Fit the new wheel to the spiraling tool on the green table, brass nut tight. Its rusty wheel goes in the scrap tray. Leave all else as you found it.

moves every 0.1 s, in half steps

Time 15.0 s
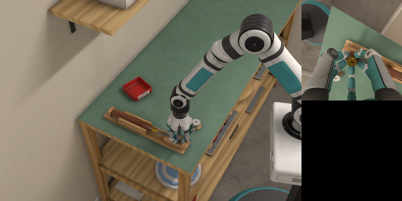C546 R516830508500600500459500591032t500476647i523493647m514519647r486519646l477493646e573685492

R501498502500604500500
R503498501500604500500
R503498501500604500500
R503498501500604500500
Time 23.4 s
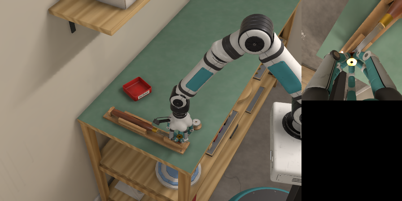C546 R516830508500600500566500575021t500482647i518495647m511515647r489514646l483494646e573685492

R503498501500396500500i486503493
R503498501500396500500l511505494
R503498501500396500500
R503498501500396500500
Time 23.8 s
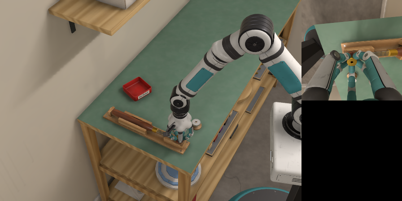C546 R516830508500600501492499600021t500482647i518494647m511515647r489515646l483494646e573685492

R503498501500396500500
R503498501500396500500
R503498501500396500500
R503498501499396498500
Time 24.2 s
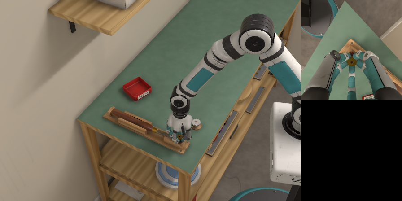C546 R516830508500600500424499565021t500482647i518494647m511515648r489515646l483495646e574685492

R503498501499396498500
R501498502500396500500m493486492
R501498502500396500500
R503498501500394500500
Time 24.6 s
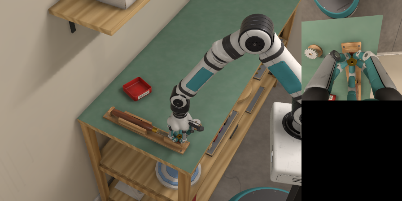C546 R516830508500600500400500491021t500482647i518494647m511515647r489515646l483495646e573685492

R503498501500394500500
R503498501500396500500
R502498499500396500500
R502498499500396500500
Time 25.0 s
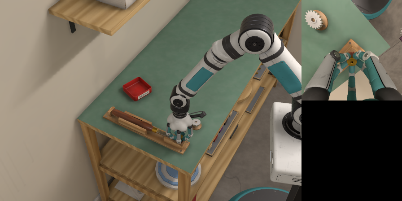C546 R516830508500600500437500422021t500482647i518494647m511514647r489515646l483495646e573685492

R503498501500396500500
R503498501500396500500
R503498501500396500500
R503498501500396500500
